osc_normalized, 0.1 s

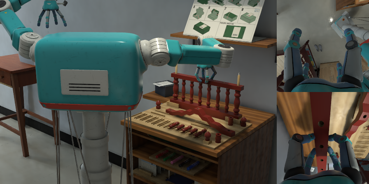R 473 -512 205, 7 -4 -100, -17 98 -6, 42, tips 0 -32 122, 24 0 123, 0 24 123, -32 0 123. L 440 312 505, 0 0 -100, 0 -100 0, 126, tips 0 73 123, 73 0 123, 0 -73 123, -73 0 123. Base. Camera -1501 -368 746, 95 11 -30, 11 -99 -1

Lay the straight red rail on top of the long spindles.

[-0.001, 0.001, -0.014, 0.000, 0.000, 0.000, 0.56, 0.000, 0.000, 0.000, 0.000, 0.000, 0.000, 0.000, 0.000, 0.000, 0.000, 0.006, 0.000, 0.000, 0.000, 0.000, 0.000, 0.000, 0.000, -1.00, 0.000, 0.000, 0.000, 0.000, 0.000, 0.000, 0.000, 0.000, 0.000, 0.000, 0.000, 0.000, 0.000, 0.000, 0.000]
